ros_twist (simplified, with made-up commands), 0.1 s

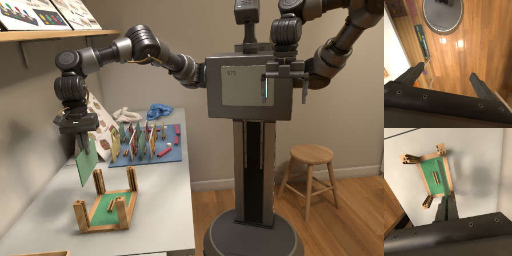R 613 -452 225, -1 0 -100, 38 -92 0, 3. L 356 151 339, 0 0 -100, 0 100 0, 110. Base. Camera 1258 177 576, -88 -34 -34, -33 94 -8

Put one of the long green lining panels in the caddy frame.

right_twist: {linear: {x: 0.054, y: 0.019, z: -0.049}, angular: {x: 0.00, y: 0.00, z: 0.00}}
right_gripper: {position: 0.000}
left_twist: {linear: {x: 0.000, y: 0.000, z: 0.000}, angular: {x: 0.00, y: 0.00, z: 0.00}}
left_gripper: {position: 0.110}
cmd_vel: {linear: {x: 0.000, y: 0.000}, angular: {z: 0.00}}
